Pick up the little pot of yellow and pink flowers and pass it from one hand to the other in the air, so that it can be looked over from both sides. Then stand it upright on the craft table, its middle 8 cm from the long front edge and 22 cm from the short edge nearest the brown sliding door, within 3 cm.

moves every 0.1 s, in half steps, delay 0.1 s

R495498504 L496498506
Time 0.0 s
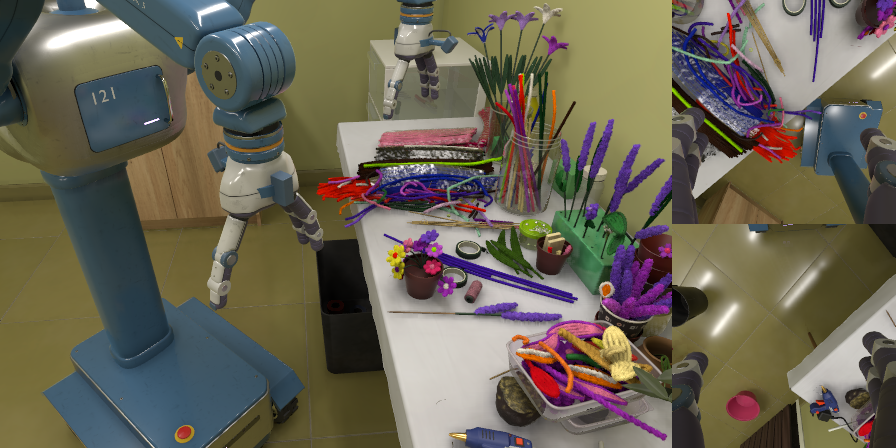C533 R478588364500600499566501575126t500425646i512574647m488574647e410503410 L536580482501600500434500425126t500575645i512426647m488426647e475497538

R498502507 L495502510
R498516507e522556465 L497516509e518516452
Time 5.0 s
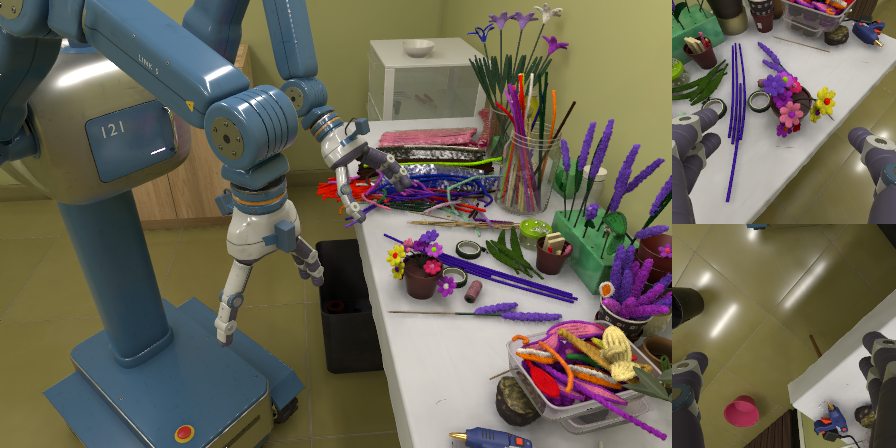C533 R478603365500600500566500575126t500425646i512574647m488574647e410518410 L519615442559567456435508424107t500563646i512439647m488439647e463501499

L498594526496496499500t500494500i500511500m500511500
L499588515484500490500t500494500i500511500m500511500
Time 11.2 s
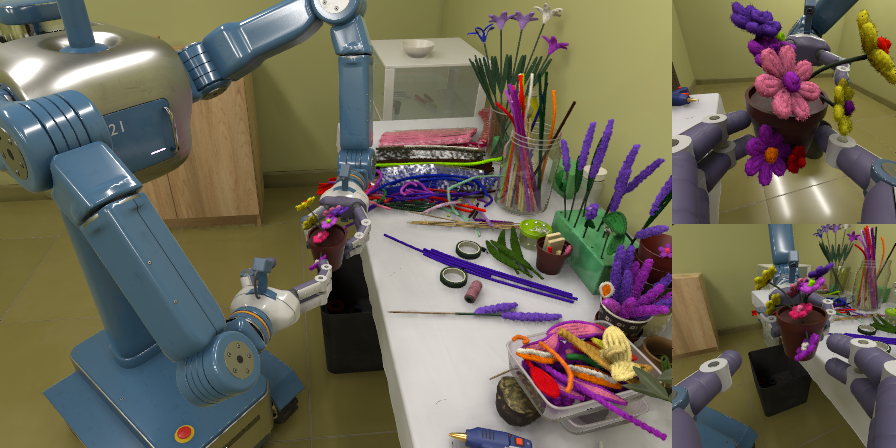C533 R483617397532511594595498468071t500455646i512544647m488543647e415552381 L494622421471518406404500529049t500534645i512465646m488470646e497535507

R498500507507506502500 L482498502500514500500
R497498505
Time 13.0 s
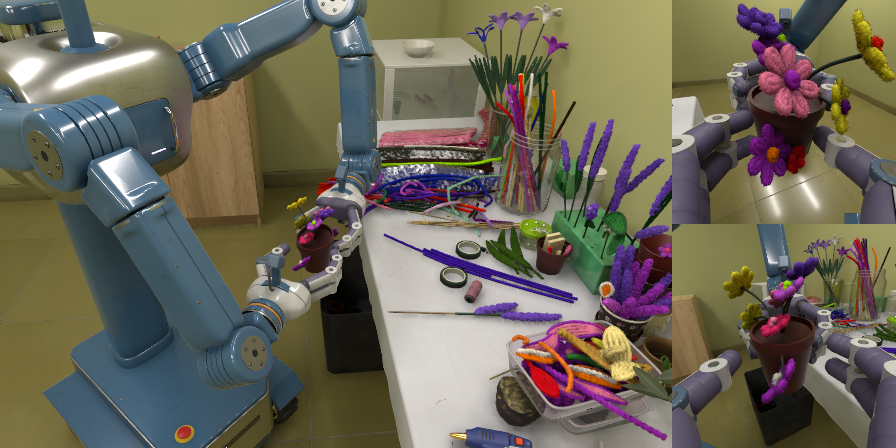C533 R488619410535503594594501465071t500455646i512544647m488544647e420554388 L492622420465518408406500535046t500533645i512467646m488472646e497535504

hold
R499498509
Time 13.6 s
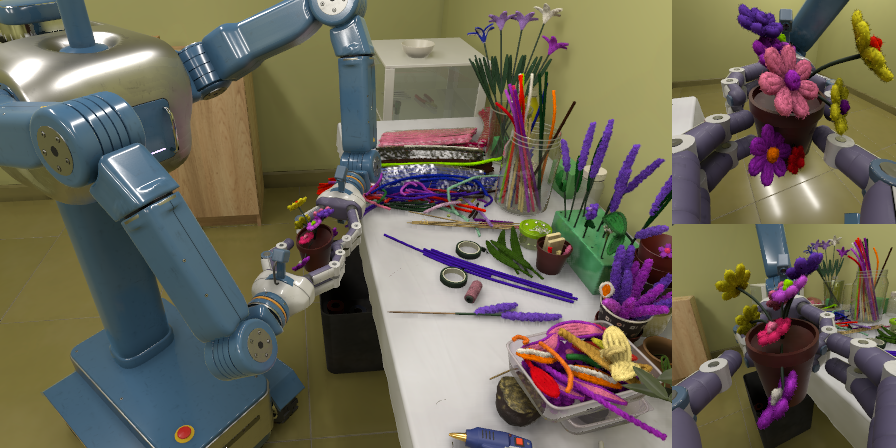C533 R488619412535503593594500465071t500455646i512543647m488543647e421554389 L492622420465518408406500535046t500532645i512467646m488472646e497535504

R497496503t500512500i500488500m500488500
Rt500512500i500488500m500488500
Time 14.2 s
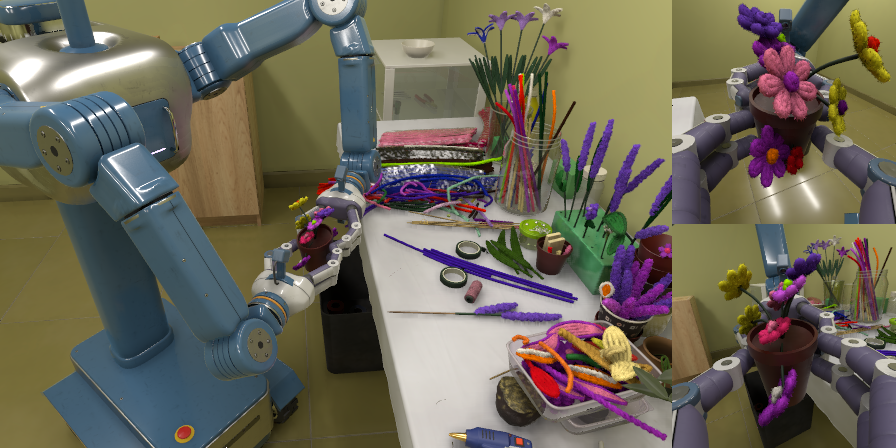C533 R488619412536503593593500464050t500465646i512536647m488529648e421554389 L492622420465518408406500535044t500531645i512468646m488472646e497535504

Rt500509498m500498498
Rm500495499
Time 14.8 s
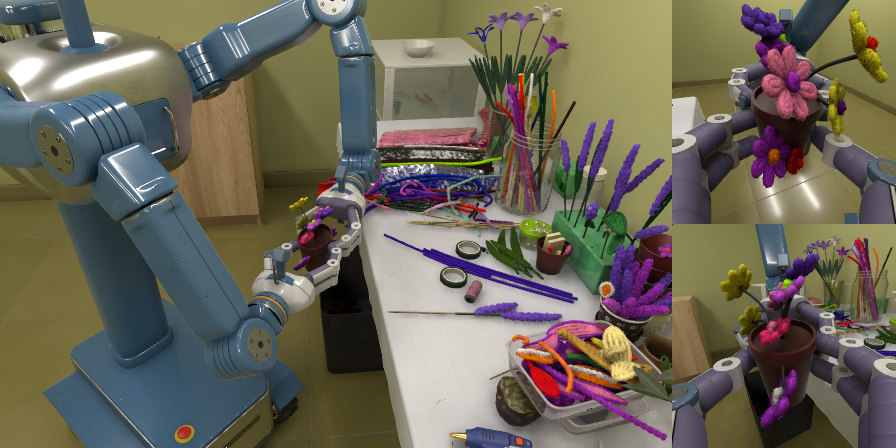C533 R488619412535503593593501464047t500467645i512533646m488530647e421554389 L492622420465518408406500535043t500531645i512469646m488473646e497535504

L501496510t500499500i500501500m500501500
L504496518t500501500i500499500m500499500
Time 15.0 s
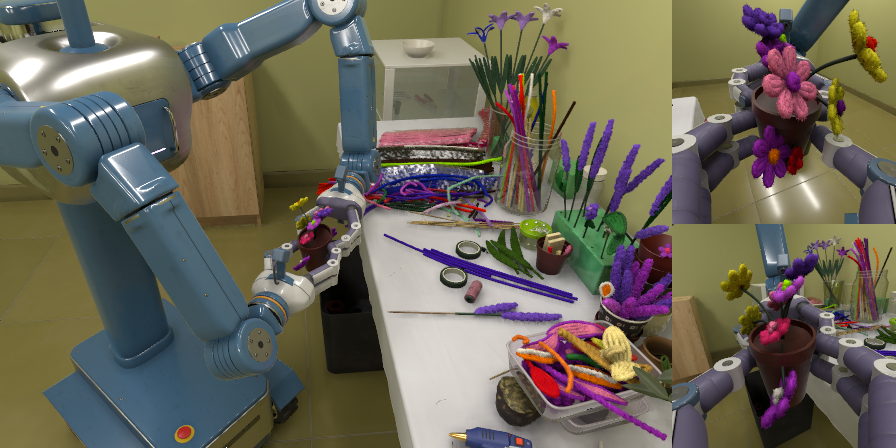C533 R488619412535503593594501465046t500468645i512533646m488530647e421554389 L492621420465518408406500535042t500531645i512469646m488473646e497535505

L510492530t500504500i500496500m500496500
Rt500507499m500494499 L514490544t500506500i500494500m500494500
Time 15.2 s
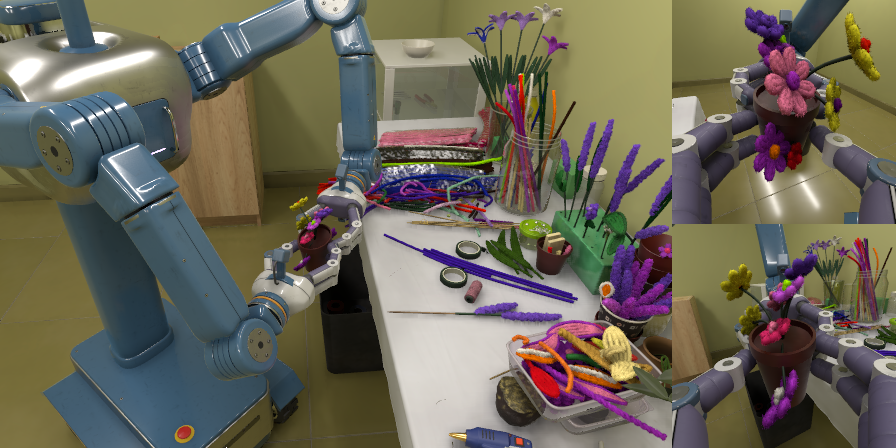C533 R488619412535503593594501465046t500468645i512533646m488530647e421554389 L492621422465518408406500535043t500531645i512469646m488473646e497535506

L517488553t500517500i500483500m500481500
R499496503 L520488561504500499500t500524500i500477500m500474500
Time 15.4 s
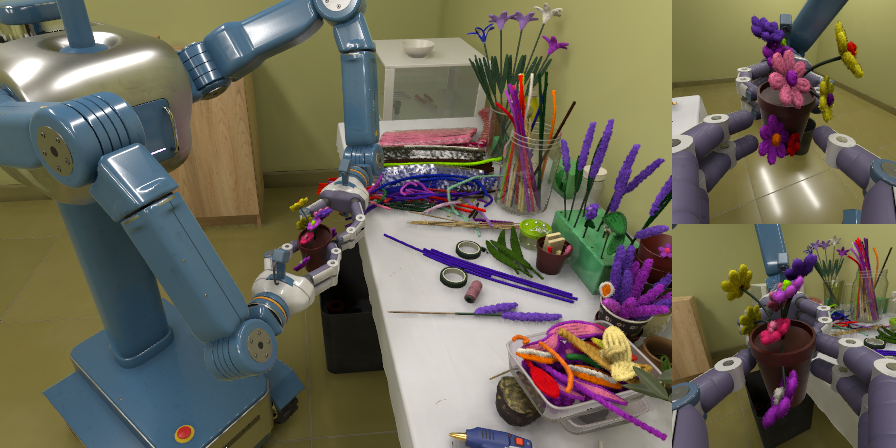C533 R488619412535503593594501465046t500468646i512533646m488530647e421554389 L494620428466517408406500535055t500537645i512463646m488467646e498537519

R508498493500506500500 L523486566510500499500t500520500i500481500
R523498480498516501500 L527486569514500498500m500486500
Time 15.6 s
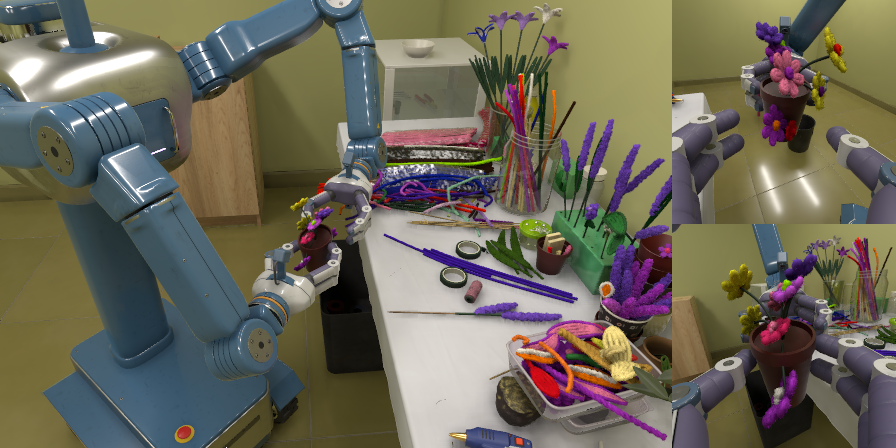C533 R489619412536503593593501464045t500469646i512533646m488529647e421554389 L496619432466519408406500535081t500550646i512451647m488453647e498538524

R540500466498526501500 L527490558513500496500
R554500457498534501500 L522494541511500496500
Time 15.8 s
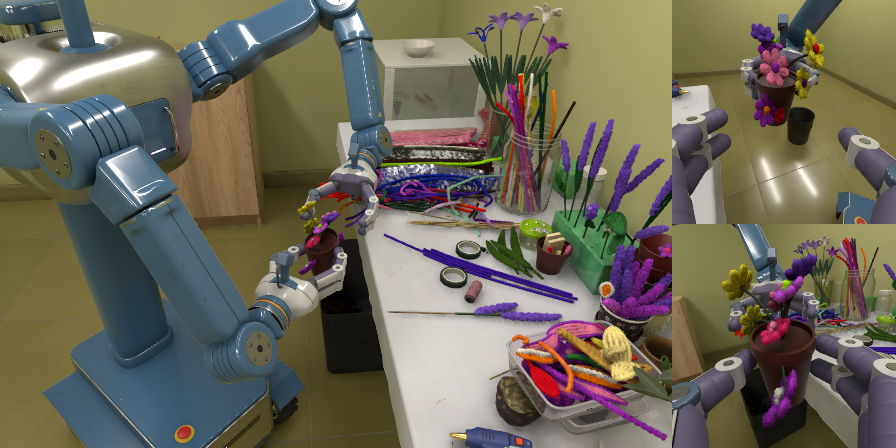C533 R492619409542504591591501458045t500469646i512533646m488529647e421555388 L499618438466523409406500535094t500556646i512445646m488445646e496541538

R560506451498538501500 L512496524
R563508446498540501500
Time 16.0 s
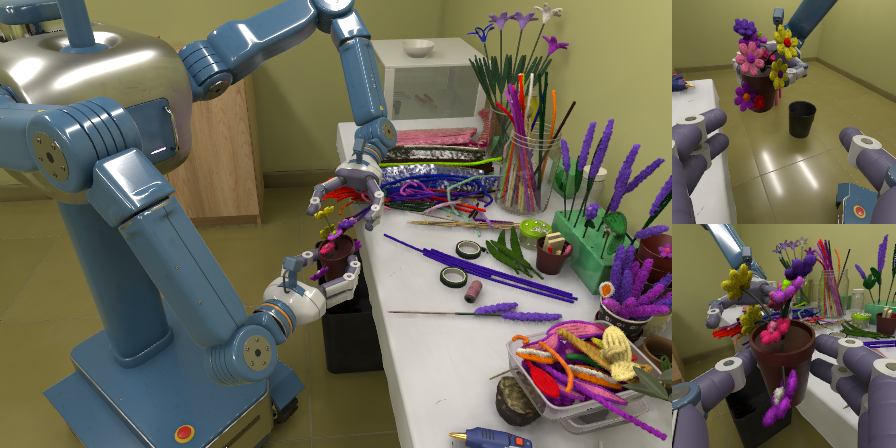C533 R500620403555505583583501445045t500469646i512533646m488529647e420556387 L502619440467527410406500535096t500557646i512444646m488444647e494544546

R561508449498540501500
R561508453498538501500
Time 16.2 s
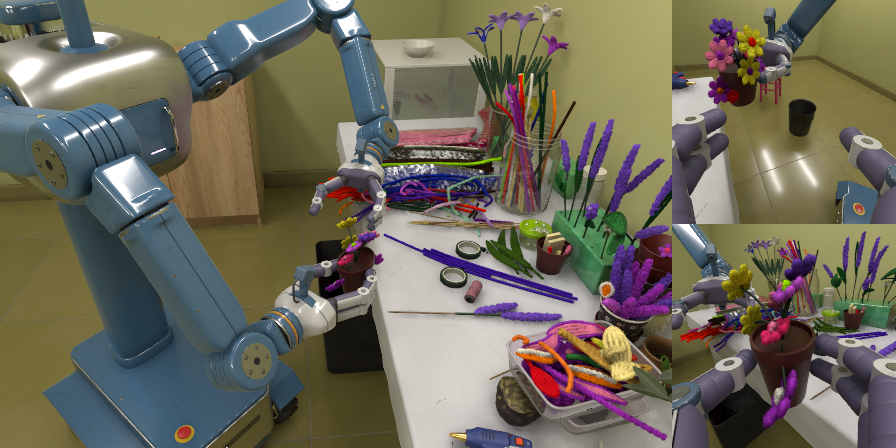C533 R506621398563505577577501437045t500469646i512533646m488529647e420557387 L502619440466527410406500535096t500557646i512444646m488444647e494544546

R562512457499540503500 L494496514
R562518457499540503500
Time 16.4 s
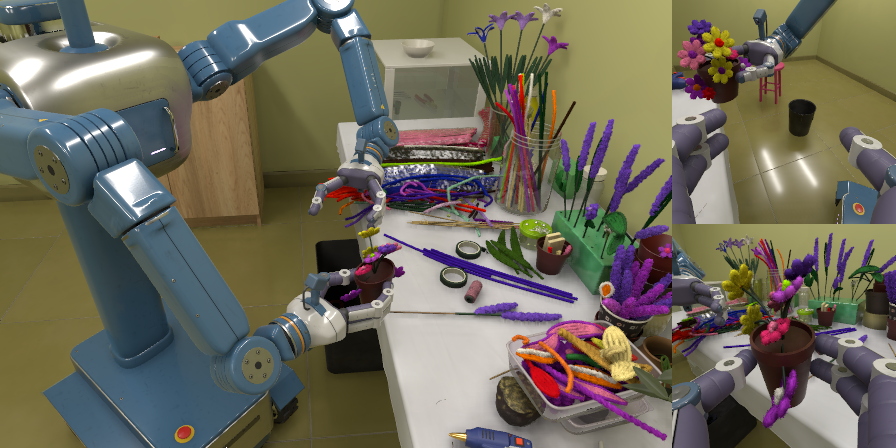C533 R514623391575506565566501424045t500469646i512533646m488529647e421560387 L502619440466527410406500535096t500557646i512444646m488444647e494544546

R560522459498538501500
R561526461498540501500
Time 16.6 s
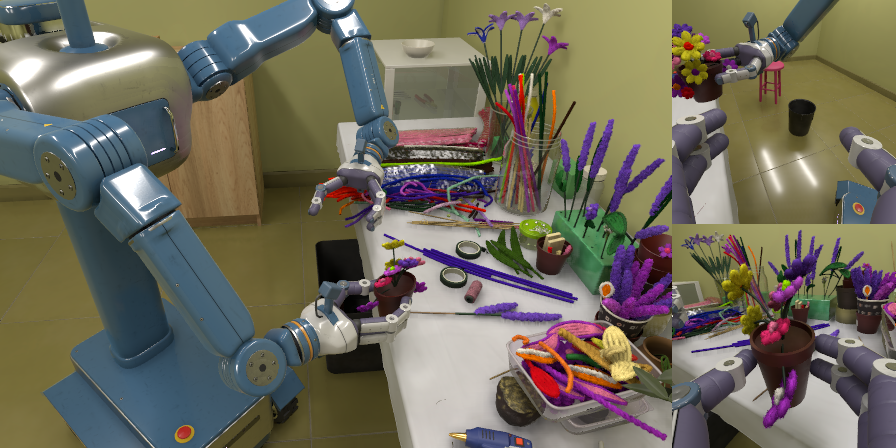C533 R521625386583507555555501417045t500469646i512533646m488529647e421563387 L502619440466527410406500535096t500557646i512444646m488444647e494544546

R559534466498540501500
R552540473498536501500
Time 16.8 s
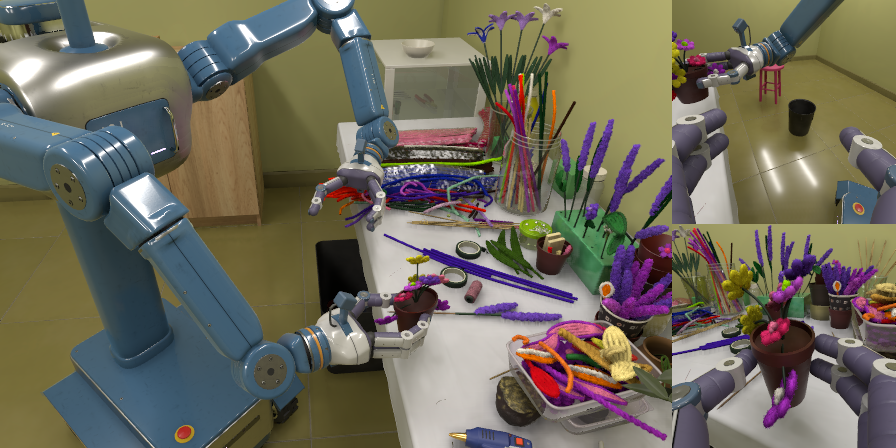C533 R527628383588507546546501411045t500469646i512533646m488529647e422565388 L502619440466527410406500535096t500557646i512444646m488444647e494544546

R541546483498528501500
R529544493500518500500
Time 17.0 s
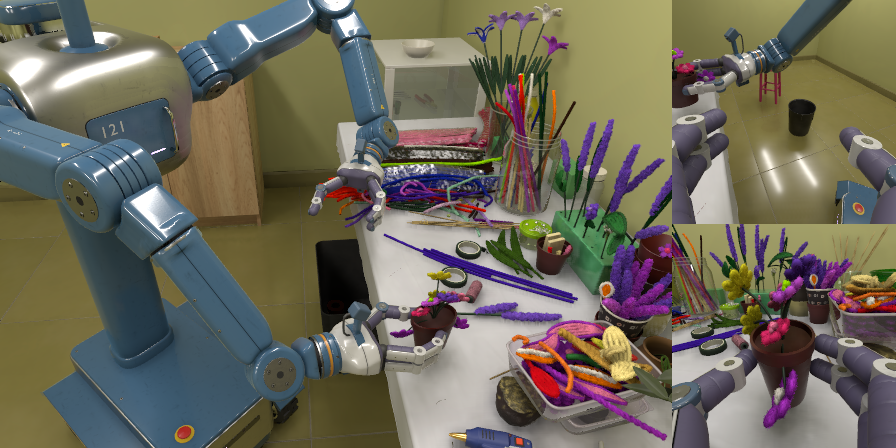C533 R534634378594508534534500406044t500469646i512533646m488529647e423574390 L502619440466527410406500535096t500557646i512444646m488444647e494544546

R514532504
R501520508
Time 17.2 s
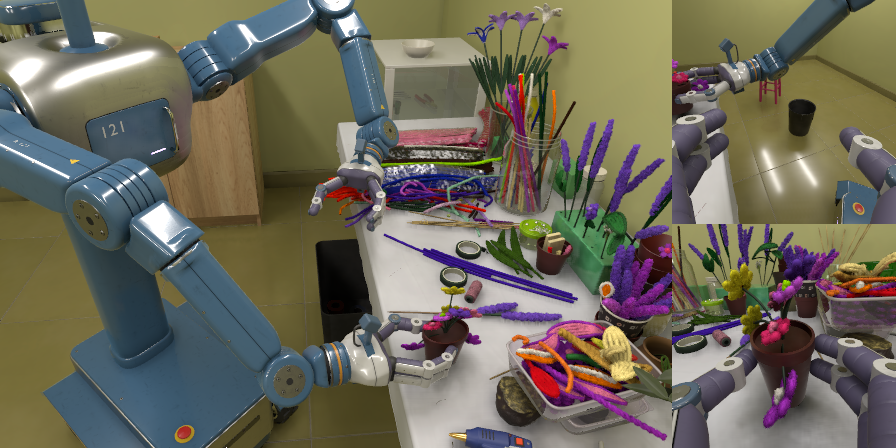C533 R536638378595508531531500405044t500469646i512533646m488529647e423578390 L502619440466527410406500535096t500557646i512444646m488444647e494544546

R491506511500500500500
hold
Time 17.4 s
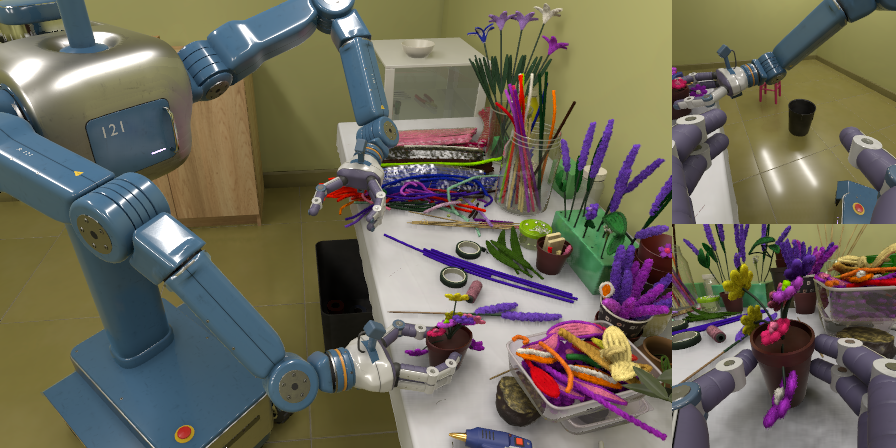C533 R538640377595508531531500405044t500469646i512532646m488529647e423583391 L502619440466527410406500535096t500557646i512444646m488444647e494544546

hold
hold
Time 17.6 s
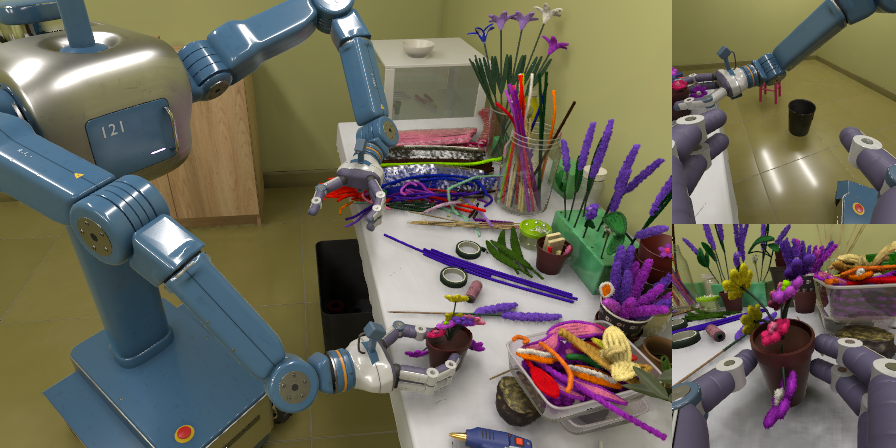C533 R537640377595508531531500405044t500469646i512532646m488529647e423584391 L502619440466527410406500535096t500557646i512444646m488444647e494544546

Rt500503500i500497500m500497500
R485492511t500499500i500499500m500500501
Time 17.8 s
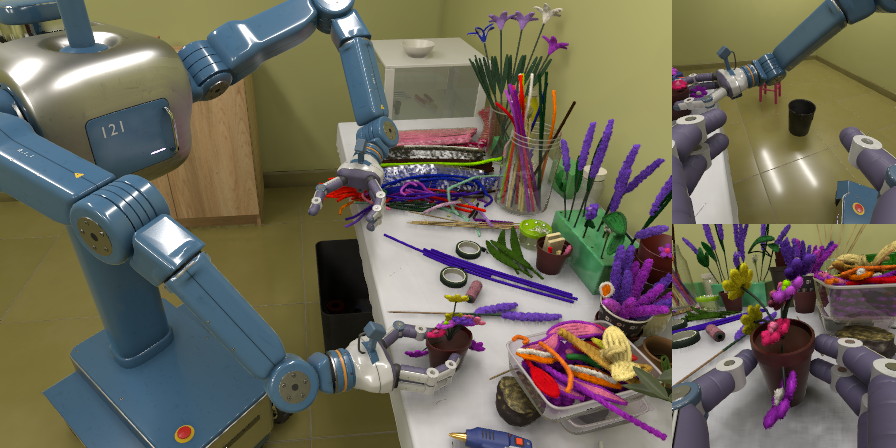C533 R537640377595508531531500405044t500469646i512532646m488529647e423584391 L502619440466527410406500535096t500557646i512444646m488444647e494544546

R480492509t500498500i500502500m500502500
R475494506t500496500i500504500m500504500
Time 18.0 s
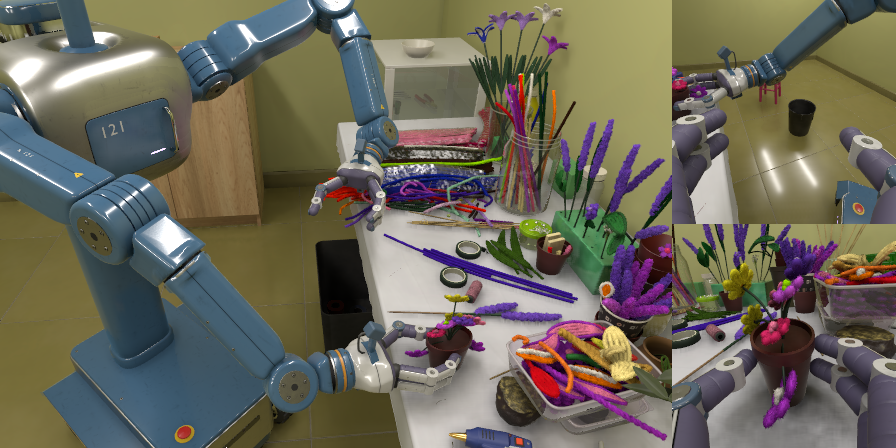C533 R537640377595508531531500405046t500468646i512533647m488530647e423583391 L502619440466527410406500535096t500557646i512444646m488444647e494544546

R465494501t500489500i500511500m500512499
R453492496500500500500t500479500i500521500m500522500
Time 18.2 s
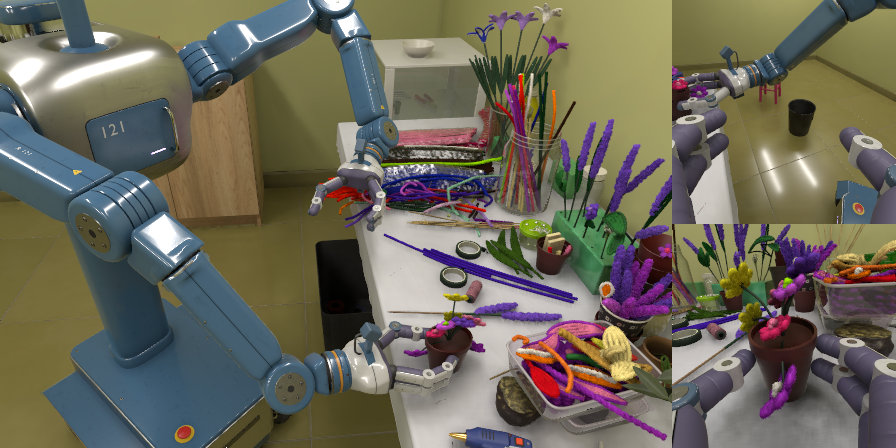C533 R535641377595508530531500405053t500464646i512537647m488533647e423581390 L502619440466527410406500535096t500557646i512444646m488444647e494544546

R437486489t500478500i500520500m500523500
R424482485i500513500
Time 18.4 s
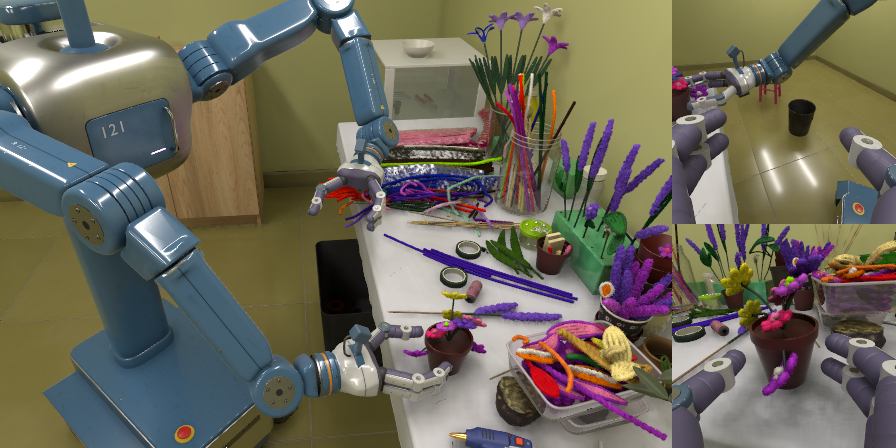C533 R529640375595508530530500405082t500450646i512550647m488548647e422575388 L502619440466527410406500535096t500557646i512444646m488444647e494544546

R417474483
R415468479
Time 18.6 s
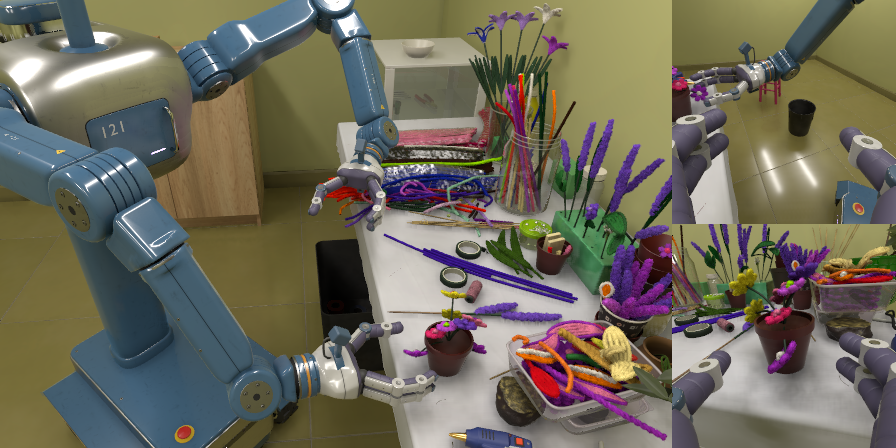C533 R521638373595508530530500405094t500443646i512555647m488555647e421568385 L502619440466527410406500535096t500557646i512444646m488444647e494544546

R429464481
R443468487500500500500
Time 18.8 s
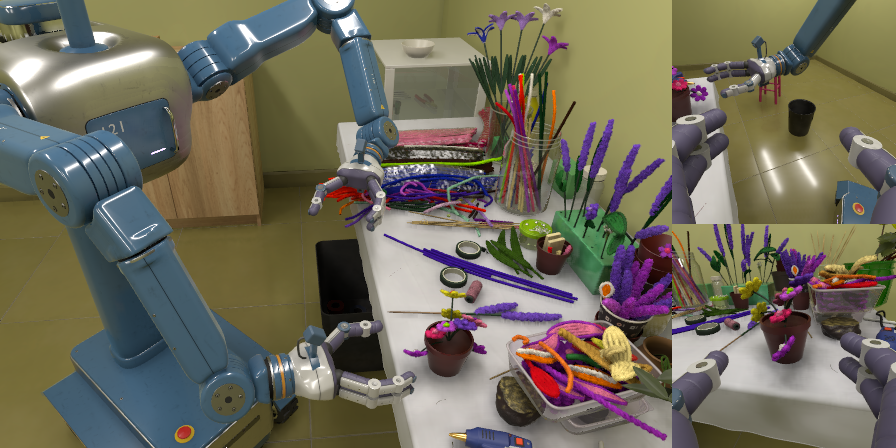C533 R515636371595508530530500405095t500443646i512555647m488556647e420565384 L502619440466527410406500535096t500557646i512444646m488444647e494544546

R467478494
hold
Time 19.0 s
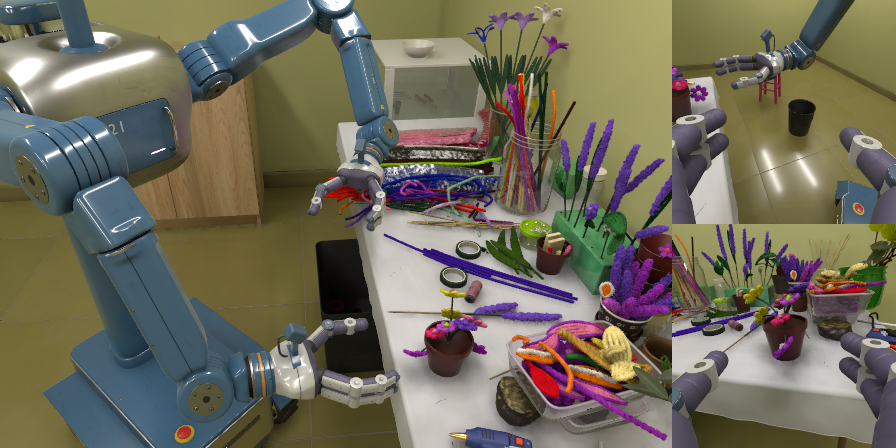C533 R510632369595508529529500404096t500443646i512555647m488556647e417558381 L502619440466527410406500535096t500557646i512444646m488444647e494544546

hold
hold
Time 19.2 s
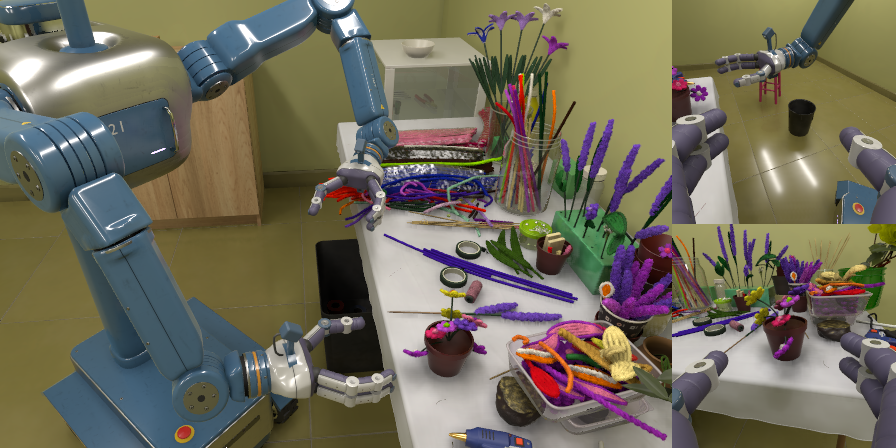C533 R510632369595508529530500404096t500443646i512555647m488556647e417558381 L502619440466527410406500535096t500557646i512444646m488444647e494544546

hold
hold
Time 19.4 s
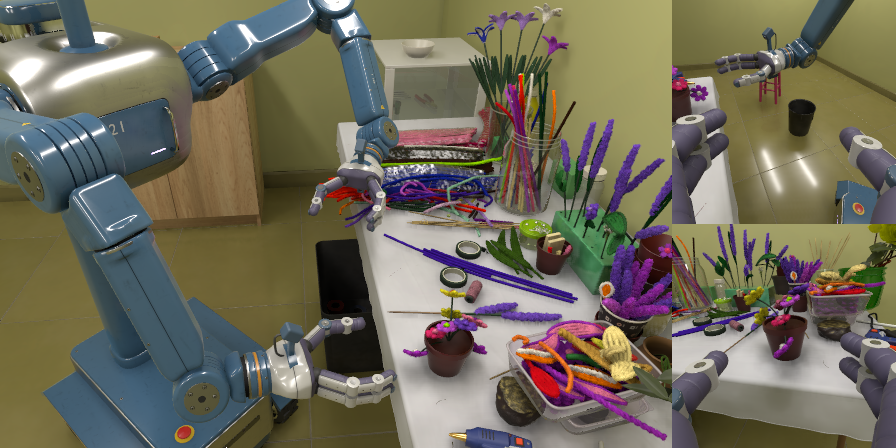C533 R510632369595508530530500404096t500443646i512555647m488556647e417558381 L502619440466527410406500535096t500557646i512444646m488444647e494544546

hold
hold
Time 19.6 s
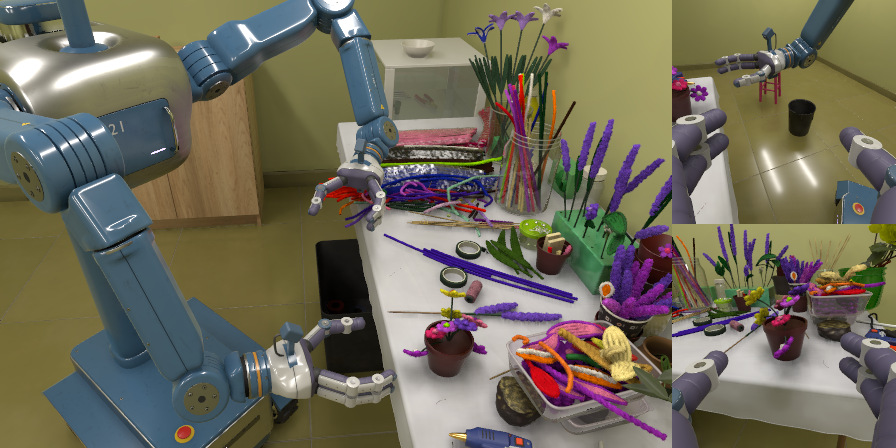C533 R510632369595508530530500405096t500443646i512555647m488556647e417558381 L502619440466527410406500535096t500557646i512444646m488444647e494544546

hold
hold
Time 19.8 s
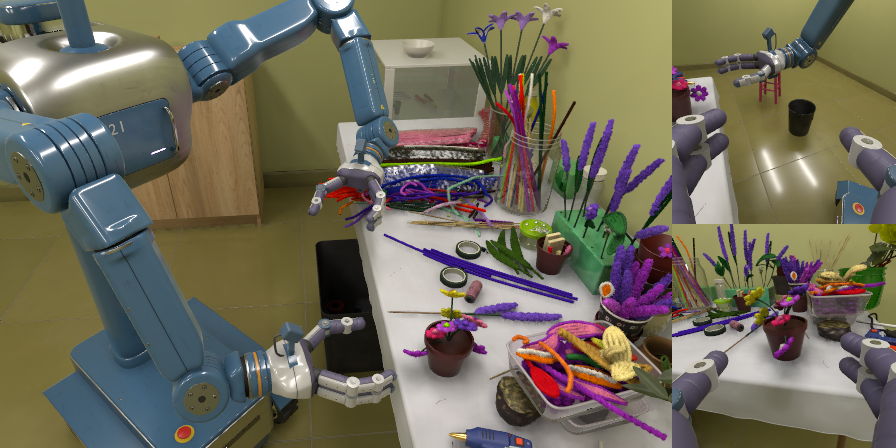C533 R510632369595508530530500405096t500443646i512555647m488556647e417558381 L502619440466527410406500535096t500557646i512444646m488444647e494544546

hold
hold
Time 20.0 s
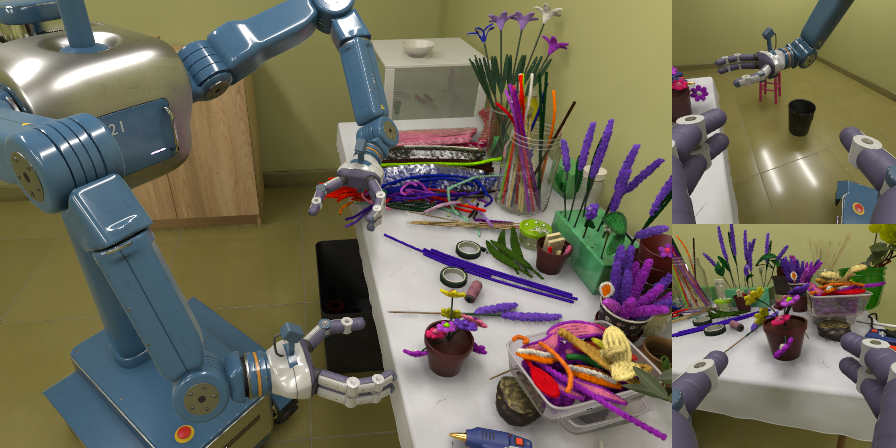C533 R510632369595508530530500405096t500443646i512555647m488556647e417558381 L502619440466527410406500535096t500557646i512444646m488444647e494544546

hold
hold
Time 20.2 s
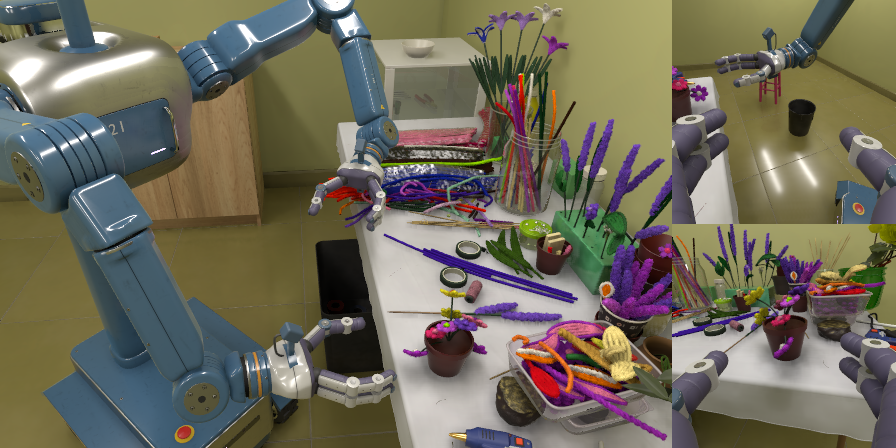C533 R510632369595508530530500404096t500443646i512555647m488556647e417558381 L502619440466527410406500535096t500557646i512444646m488444647e494544546

hold
hold
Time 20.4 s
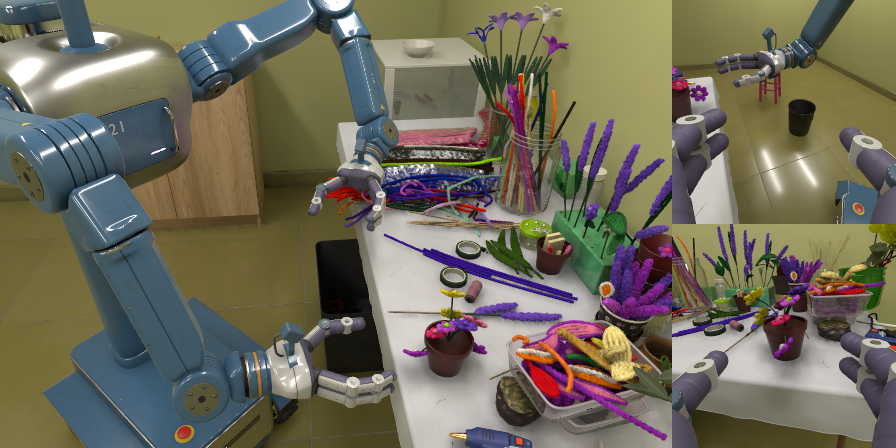C533 R510632369595508530530500404096t500443646i512555647m488556647e417558381 L502619440466527410406500535096t500557646i512444646m488444647e494544546

done
